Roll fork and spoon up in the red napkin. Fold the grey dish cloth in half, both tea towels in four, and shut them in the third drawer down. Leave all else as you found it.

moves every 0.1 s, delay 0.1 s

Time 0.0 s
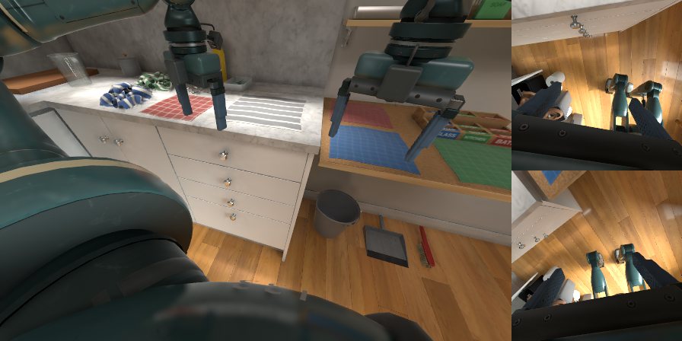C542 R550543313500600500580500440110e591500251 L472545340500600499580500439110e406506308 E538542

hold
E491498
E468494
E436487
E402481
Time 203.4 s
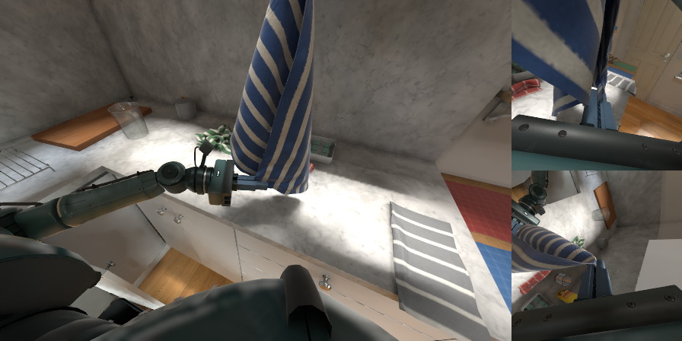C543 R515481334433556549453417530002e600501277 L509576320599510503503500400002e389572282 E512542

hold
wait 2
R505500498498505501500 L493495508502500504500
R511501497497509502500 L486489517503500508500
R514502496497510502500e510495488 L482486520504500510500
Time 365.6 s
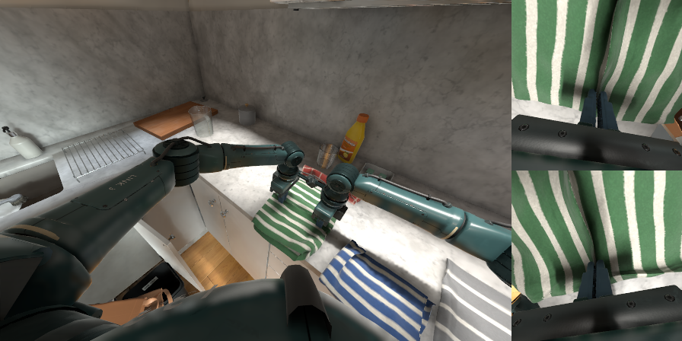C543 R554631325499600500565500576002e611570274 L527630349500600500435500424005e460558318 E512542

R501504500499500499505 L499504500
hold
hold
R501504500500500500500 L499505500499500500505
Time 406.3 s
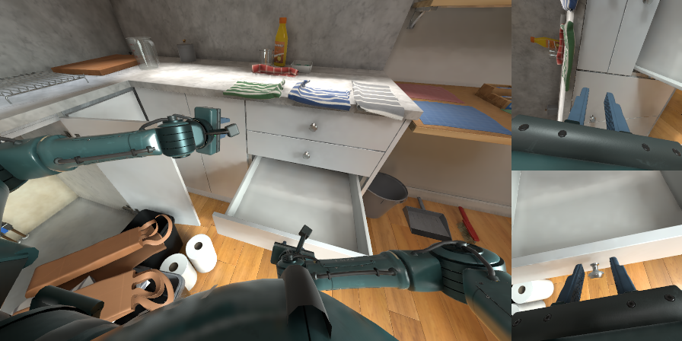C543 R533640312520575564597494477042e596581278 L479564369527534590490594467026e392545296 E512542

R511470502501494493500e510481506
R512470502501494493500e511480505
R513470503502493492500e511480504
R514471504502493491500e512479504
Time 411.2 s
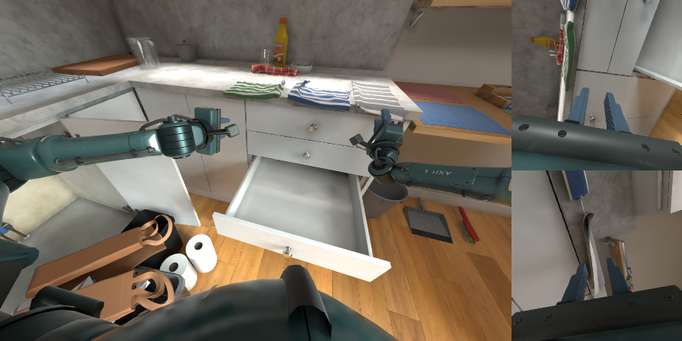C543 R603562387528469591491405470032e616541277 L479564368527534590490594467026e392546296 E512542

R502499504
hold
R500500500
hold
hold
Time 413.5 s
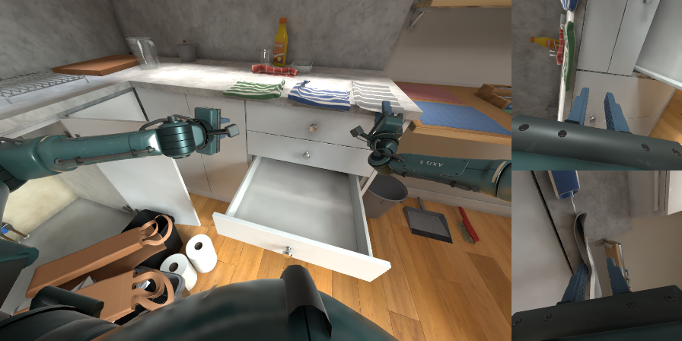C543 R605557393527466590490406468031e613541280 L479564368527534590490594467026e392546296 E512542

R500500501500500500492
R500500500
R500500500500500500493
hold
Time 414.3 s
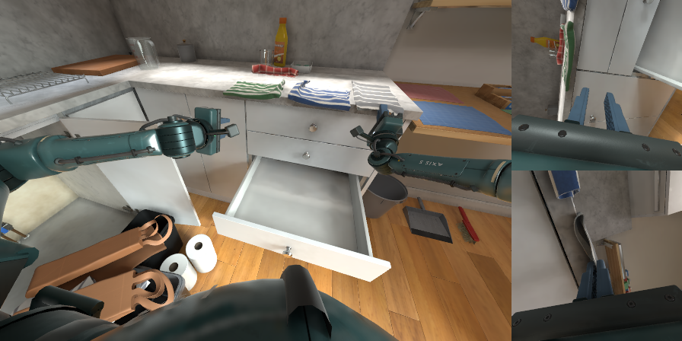C543 R605557393527466590490406468003e613541280 L479564369527534590490594467026e392546296 E512542

hold
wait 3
R501500501
hold
R500500502
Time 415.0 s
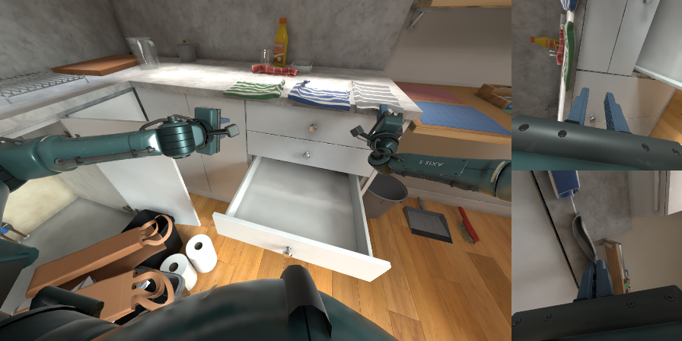C543 R605557393527466590490406467003e613542280 L479564368527534590490594467026e392546296 E512542

hold
R500500501
hold
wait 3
R500492499497501501500 L498499504501500500500
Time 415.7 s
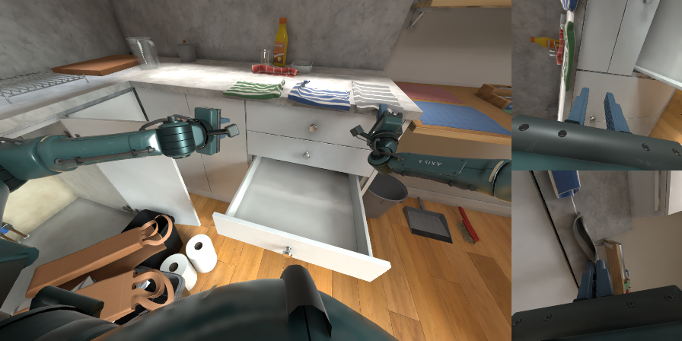C543 R605557394527466590490406468003e612542280 L479564368527534590490594467026e392546296 E512542

R499484497494501502500 L497499507
R498479495492500503500e510477489 L496498509501500499500
R499480495492500503500e509476488 L496498509502500499500
R499479496492500503500e507479490 L496498509
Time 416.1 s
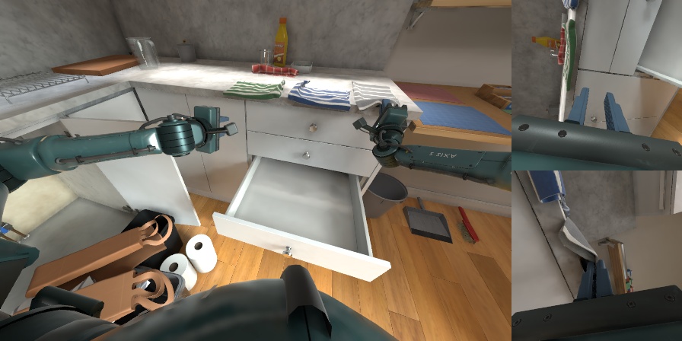C543 R605552393529473592492404475003e615536278 L478563371527533590491594468026e392546296 E512542

R499480497492500503500e506479489 L496499509501500500500
R498478498492499502500 L496498510502500500500
R499478498493500502500 L496498510502500499500
R499477499493500503500 L496498510502500499500
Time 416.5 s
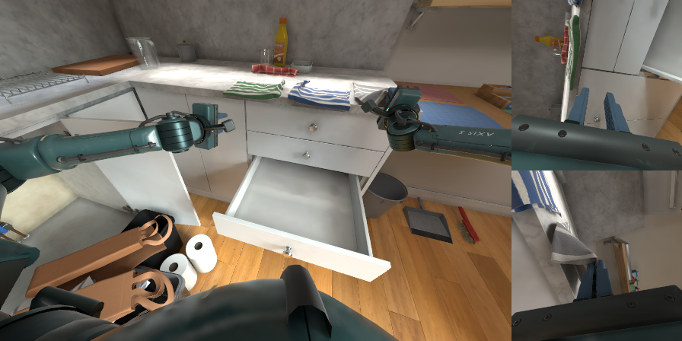C543 R605543391529485595496401486003e618527274 L476563375528531591491595471026e391546296 E512542

R500476499493500503500 L496498510502500499500
R500474499493500502500 L495498511502500500500
R499474498492500502500e496475493 L495498511502500500500
R499473498492500503500e494473493 L495498512502500499500
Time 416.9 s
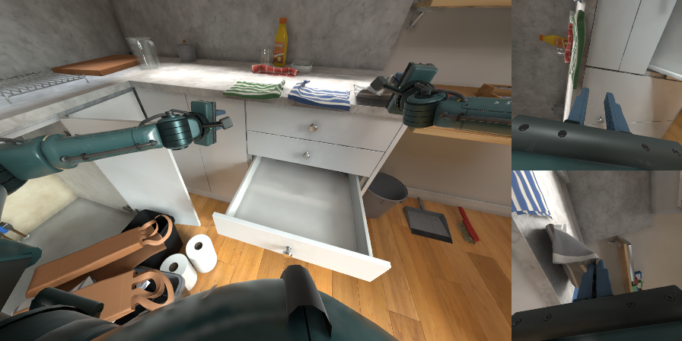C543 R605533391530496595499400496003e618519270 L474562379528528592492596473026e391546295 E512542

R499472498492500503500 L495498512502500499500
R499472498492500503500e495481494 L496498512502500499500
R499472498492500503500e495484495 L496497512502500499500
R499471498492500503500e492481495 L495497512502500500500
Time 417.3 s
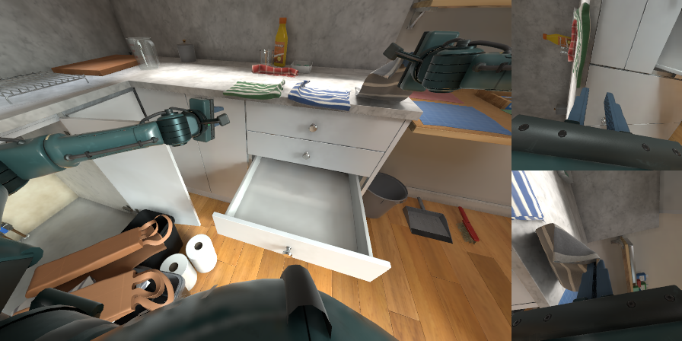C543 R604521390530508595502400508003e616509267 L472561385528525593493597476026e392547296 E512542

R499468497492500503500e488477495 L495497512502500500500
R499466497492500502500e486477496 L495497512503500499500
R500464497492500502500e486480497 L495497513
R498463496493500503500e486483500 L495498512502500499500
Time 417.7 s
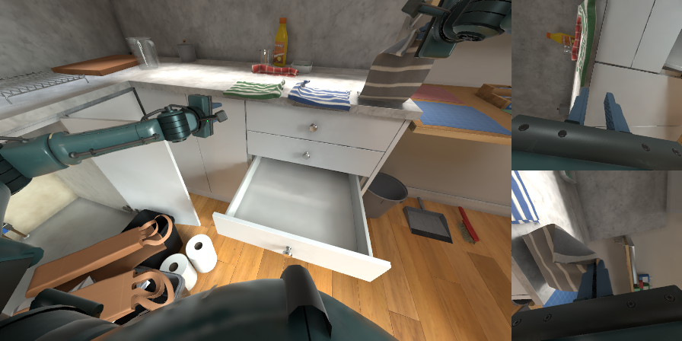C543 R604507389529520593506402519003e611500265 L470560390528521594494598480026e392547296 E512542

R498463496493500503500e485486502 L495498512502500499500
R498467495493500503500e485489504 L495498512502500500500
R498470495493500502500e485491506 L495498512502500500500
R498474494493500502500e485492507 L495498512503500499500
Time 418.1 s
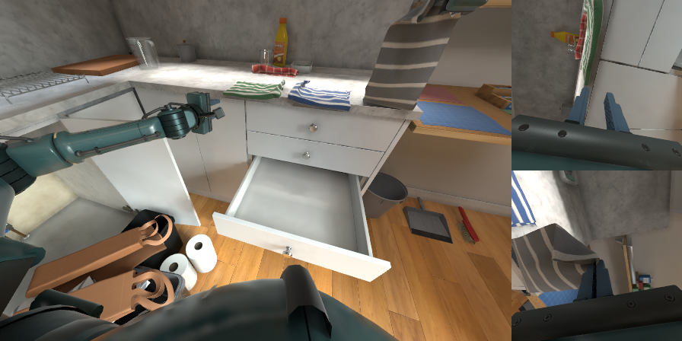C543 R603492387528531591510405530003e605494266 L468559395529518594495598482026e393547297 E512542

R497479494493500502500 L495498511
R497487494493500502500 L496499511502500500500
R497493493493500501500 L496497511502500500500
R495497492494499500500 L496498510502500499500
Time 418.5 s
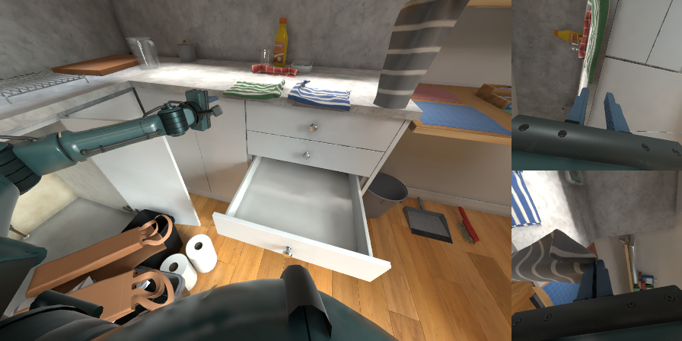C543 R602483384527541587512409539003e599491268 L466558400529515595496599486026e394548298 E512542

R491498489494498499500 L496497509502500499500
R487499486494497498500 L496498509
R484500483494497497500 L496498510502500500500
R482500482494498498500 L496498509
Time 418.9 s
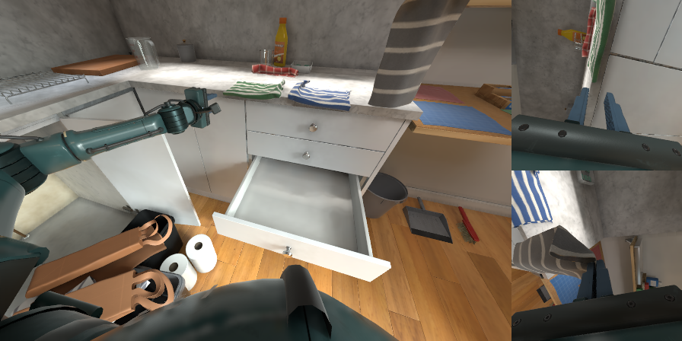C543 R599482380526548584509413548003e598489267 L464557404529512595496599488026e395549299 E512542

R481501481494498498500 L496499509501500499500
R479500480494498498500e498490488 L497498509502500499500
R481501481495498498500 L497499508
R487500488 L498499504
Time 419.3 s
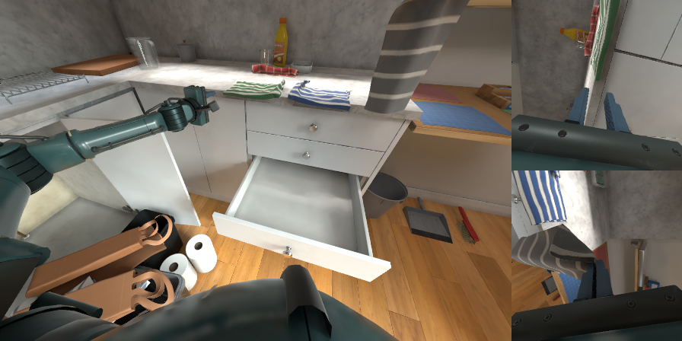C543 R591482372525554580505416555003e598486263 L462556408529510595497600491026e396550300 E512542

R496501496
R500501500499500500500 L500500500
hold
hold
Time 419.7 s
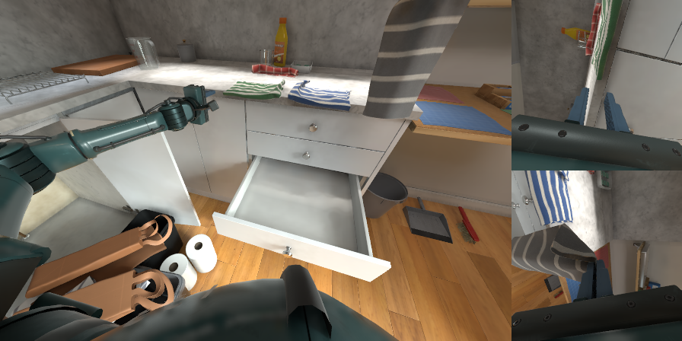C543 R588482368525556579504418557003e598485261 L462556409529509595497600491026e396550300 E512542

hold
hold
hold
hold
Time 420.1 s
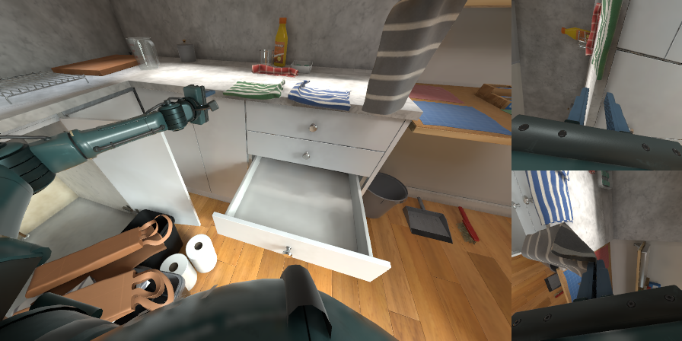C543 R588482368525556579503418557003e598485261 L462556409529509595497600491026e396550300 E512542

hold
hold
hold
hold
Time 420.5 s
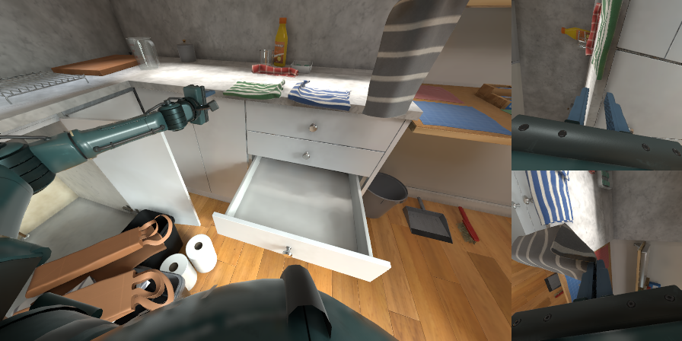C543 R588482368525556579503418557003e598485261 L462556409529509595497600491026e396550300 E512542

hold
hold
hold
hold
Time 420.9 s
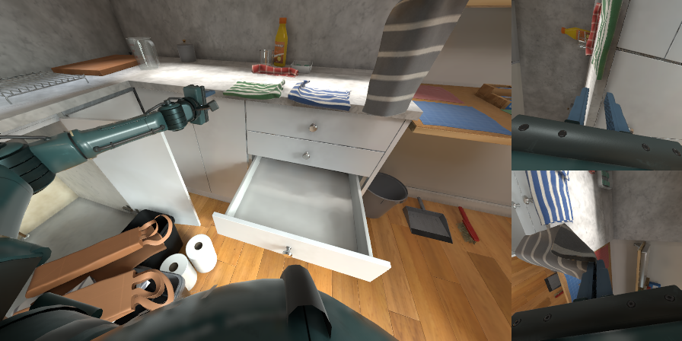C543 R588482368525556579503418557003e598485261 L462556409529509595497600491026e396550300 E512542

hold
hold
hold
hold
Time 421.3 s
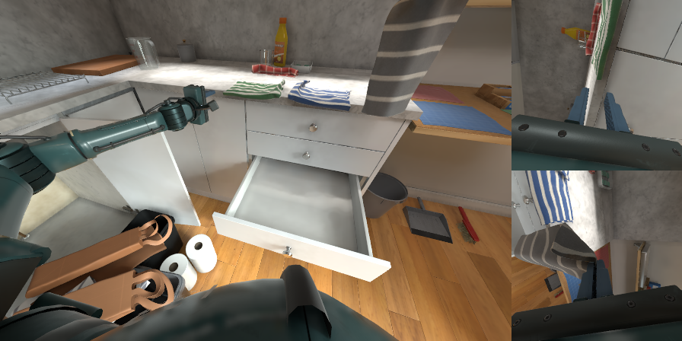C543 R588482368525556579503418557003e598485261 L462556409529509595497600491026e396550300 E512542

hold
hold
hold
hold
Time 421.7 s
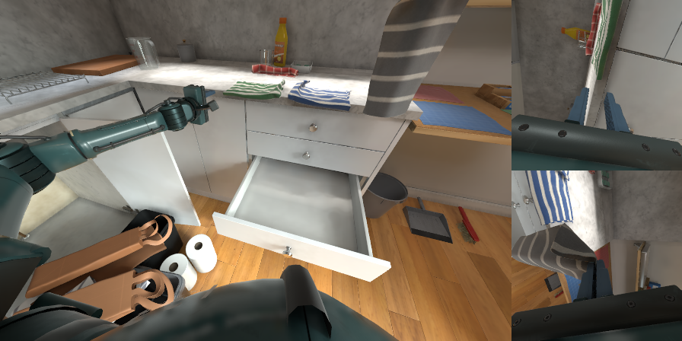C543 R588482368525556579503418557003e598485261 L462556409529509595497600491026e396550300 E512542

hold
hold
hold
hold
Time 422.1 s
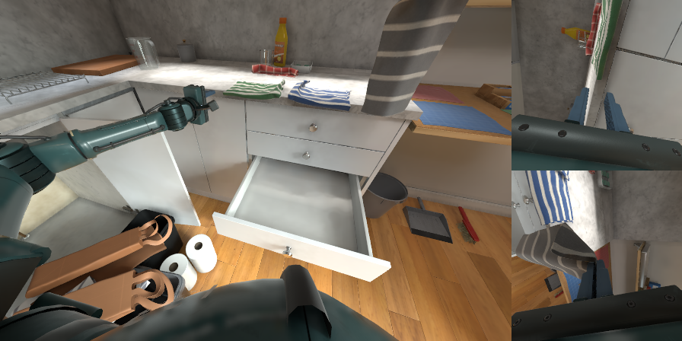C543 R588482368525556579503418557003e598485261 L462556409529509595497600491026e396550300 E512542

hold
hold
hold
hold
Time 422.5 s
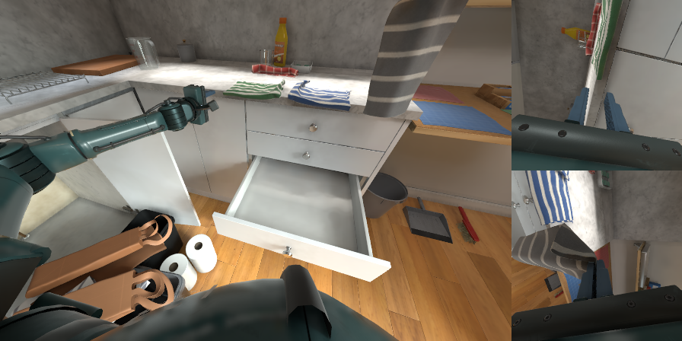C543 R588482368525556579503418557003e598485261 L462556409529509595497600491026e396550300 E512542

hold
hold
hold
hold
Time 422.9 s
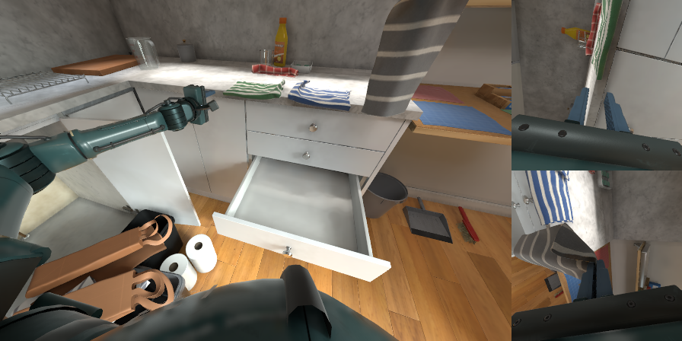C543 R588482368525556579503418557003e598485261 L462556409529509595497600491026e396550300 E512542

hold
hold
hold
hold
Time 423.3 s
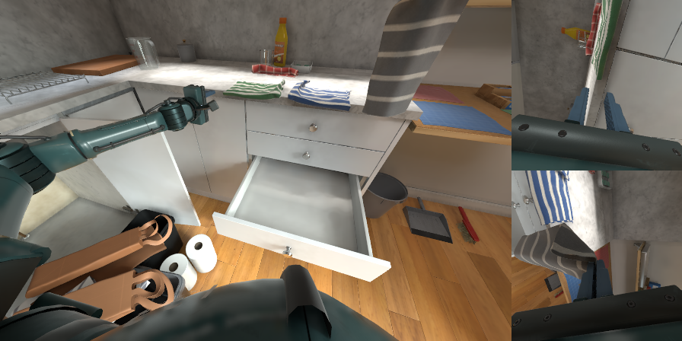C543 R588482368525556579503418557003e598485261 L462556409529509595497600491026e396550300 E512542

hold
hold
hold
hold
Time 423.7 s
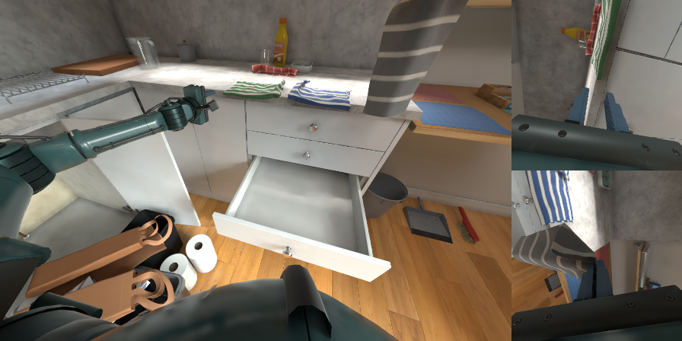C543 R588482368525556579503418557003e598485261 L462556409529509595497600491026e396550300 E512542

hold
hold
hold
hold
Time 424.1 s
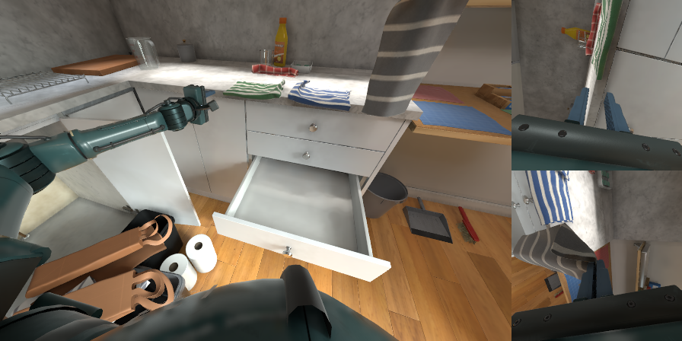C543 R588482368525556579503418557003e598485261 L462556409529509595497600491026e396550300 E512542

hold
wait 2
R492507497497497498500
R484514494495495497500
R480517493494495496500
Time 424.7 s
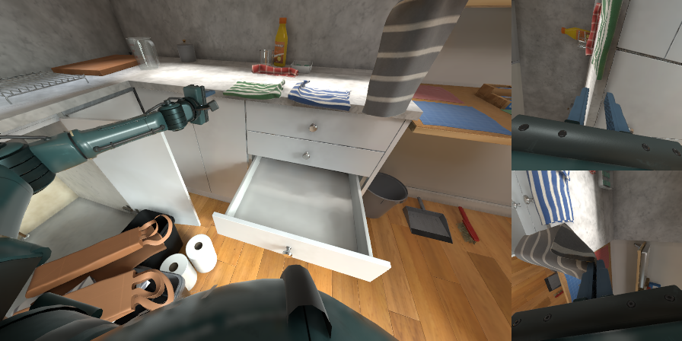C543 R587483368524557579502419558003e598485261 L462556409529509595497600491026e396550300 E512542

R481517493493494496500
R480517493493494496500
R480518494493494496500
R480518494493494495500e496498500
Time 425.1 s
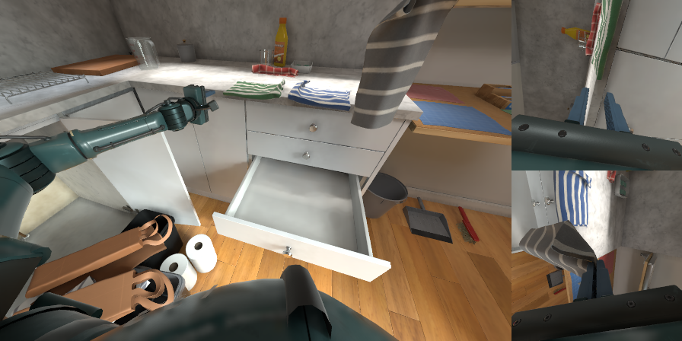C543 R578491365521562575492424565003e599485261 L462556409529509595497600491026e396550300 E512542

R480519494493494495500e495497500
R480519493493494496500
R480520494493494496500
R479520495493494496500
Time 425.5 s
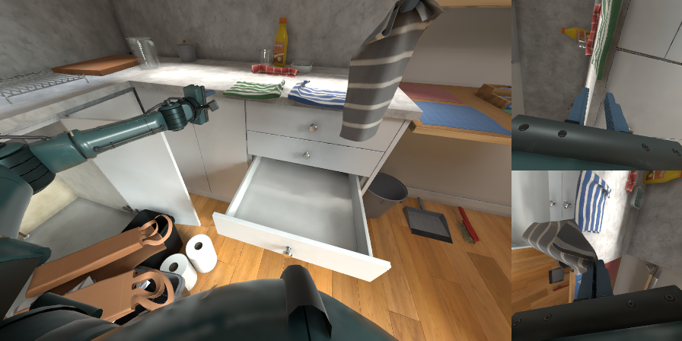C543 R569500361519569570480433571003e597484262 L462556409529509595497600491026e396550300 E512542

R478521495492493495500
R479521495492493495500
R479522496492493495500
R479523496492493495500e490500508
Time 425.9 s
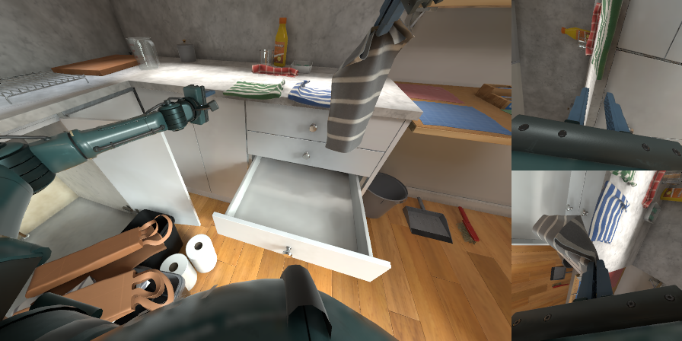C543 R561507359518574565469442575003e595485264 L462556409529509595497600491026e396550300 E512542

R479523497493493495500
R479523498494492497500
R477524499494491499500
R477525499494490500500
